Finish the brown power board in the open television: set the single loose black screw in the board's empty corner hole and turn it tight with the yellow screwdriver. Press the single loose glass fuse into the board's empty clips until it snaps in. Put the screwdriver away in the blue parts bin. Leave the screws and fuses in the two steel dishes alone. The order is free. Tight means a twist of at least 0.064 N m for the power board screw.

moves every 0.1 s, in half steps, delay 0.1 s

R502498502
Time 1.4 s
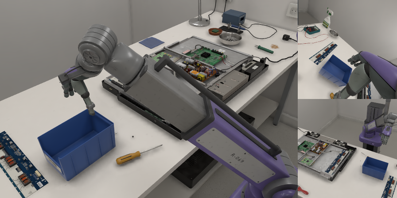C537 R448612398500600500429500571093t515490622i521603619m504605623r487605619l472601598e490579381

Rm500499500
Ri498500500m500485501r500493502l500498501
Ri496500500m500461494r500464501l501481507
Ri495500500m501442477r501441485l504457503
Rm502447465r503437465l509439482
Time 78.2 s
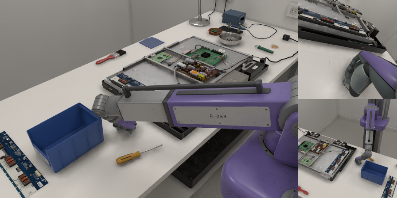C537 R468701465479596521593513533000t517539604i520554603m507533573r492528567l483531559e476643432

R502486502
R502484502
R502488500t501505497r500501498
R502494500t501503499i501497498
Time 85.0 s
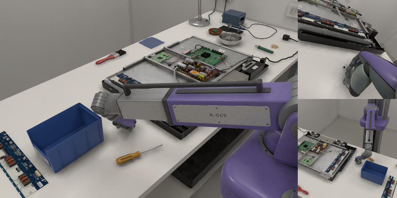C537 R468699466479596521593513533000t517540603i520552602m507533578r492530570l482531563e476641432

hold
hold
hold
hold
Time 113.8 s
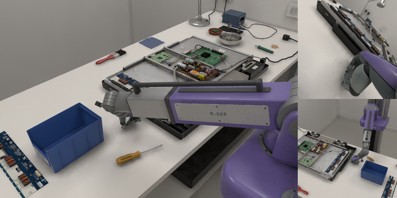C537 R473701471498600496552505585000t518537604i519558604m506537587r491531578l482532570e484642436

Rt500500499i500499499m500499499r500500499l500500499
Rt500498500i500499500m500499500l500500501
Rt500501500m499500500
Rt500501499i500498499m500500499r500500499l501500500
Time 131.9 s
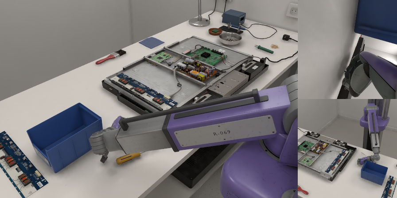C537 R478699459578548540454502589000t517539604i520555604m507533578r492529571l483530563e476660409

Rt500494500i499507501m500501503r500501502l500500503
Rt500494501m500501505r499501503l500500504
Rt500496500m500502507l500500504
Rt500499500m500501504r499501503
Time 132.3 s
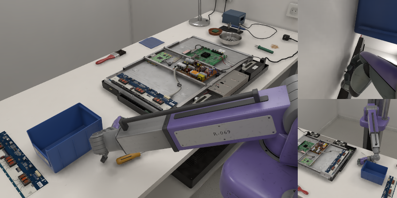C537 R478699459578548540454502589000t517533604i519562604m507535584r491530574l482530566e476660409

Rm500501503r500501503l500501502
Rm500501502r500501503l500501502
Rl500501502
Rl500502503
hold
Rl500501502
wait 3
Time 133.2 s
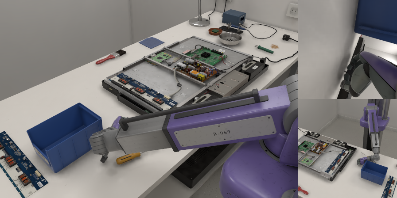C537 R478699459578548540454502589000t518533604i519562604m507536586r491531578l482532570e476660409

R502488500498500502500
R502478500495500507500
R502478502490502519500
R503486503483504526500
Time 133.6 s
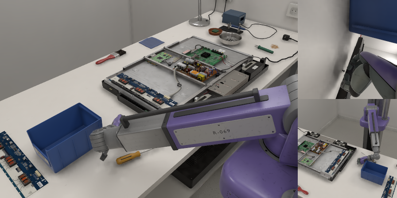C537 R478696459575554538454502589000t518533604i519562604m507536586r491531578l482532570e477655410

R505492503480506531500
R504494501480506531500
R506496501480506531500
R504496501482504530500
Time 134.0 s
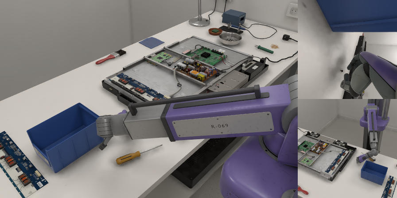C537 R478696459560576524457506590000t518533604i519562604m507536586r491531578l482532570e484645415

R505496503484506532500
R504498501487508534500
R504498501487510534500
R504498501487510534500
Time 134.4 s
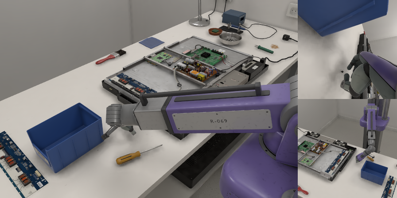C537 R478696458541590512461506592000t518533604i519562604m507536586r491531578l482532570e492640419

R504500501489510533500
R504500501489510533500
R502500502489510535500
R504500501489510535500
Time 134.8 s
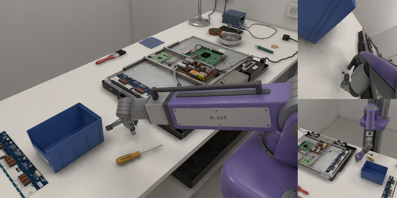C537 R477697458518598502467504594000t518533604i519562604m507536586r491531578l482532570e501637422

R504502501490508529500
R504502501490506522500
R502508502493504516500
R502512500498502511500
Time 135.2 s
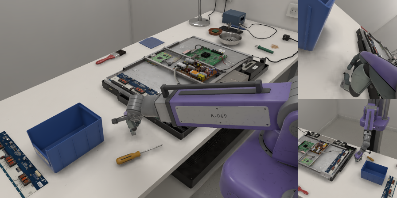C537 R477698458504600496470505595000t518533604i519562604m507536586r491531578l482532570e508638424

R502508500499502504500
hold
R500498500500500500500
hold
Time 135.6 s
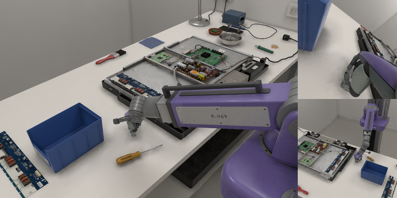C537 R477699458502600495471505595000t517533604i519562604m507536586r491531578l482532570e508639424

hold
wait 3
R504500501495500505500
R505500503490500512500
R507502503489500515500
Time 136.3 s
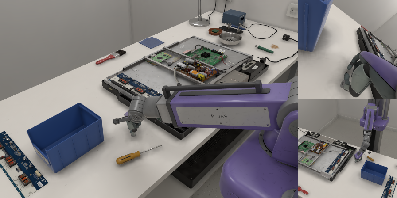C537 R477699458499600493470507595000t518533604i519562604m507536586r491531578l482532570e510638425

R507502503489500515500
R504502501
R502504502
R500504502
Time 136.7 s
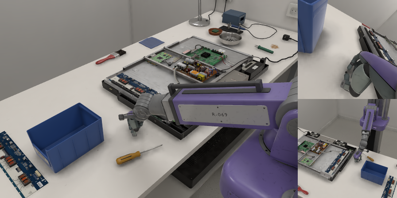C537 R477700458492599487470510595000t518533604i519562604m507536586r491531578l482532570e513639427

R500504502
hold
hold
R502498500
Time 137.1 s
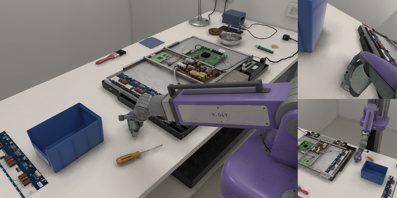C537 R477701458492599487470510595000t517533604i519562604m507536586r491531578l482532570e513640427

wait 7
R502500500
hold
R502500500
hold
R500502500
hold
hold
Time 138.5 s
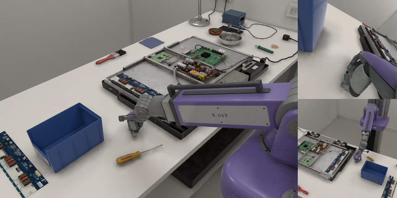C537 R477701458492599487470510595000t518533604i519562604m507536586r491531578l482532570e513640427

R502500502
hold
hold
R502500500
hold
hold
Ri499501501
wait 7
R502498502
R502496502
Ri499501501
hold
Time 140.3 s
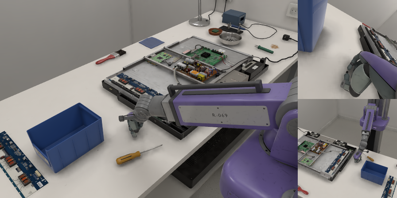C537 R477701458492599487470510595001t518533604i518562604m507536586r491531578l482532570e513640427

Ri500500499
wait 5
Rt500503500i500497500
Rt500505501i501496500
Rt500504500
Rt500503500i500497499
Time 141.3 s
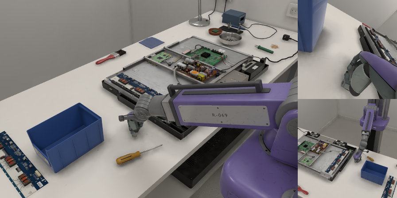C537 R477701458492599487470510595000t518537604i519559604m507536586r491531578l482532570e513640427

Rt501504497i501494497m500500499r500499498l501500499
Rt500498500i500499500m499501501r500500499l500500501
Rt500500501
Rt500501499i500498499m500500499r500500499l501500500
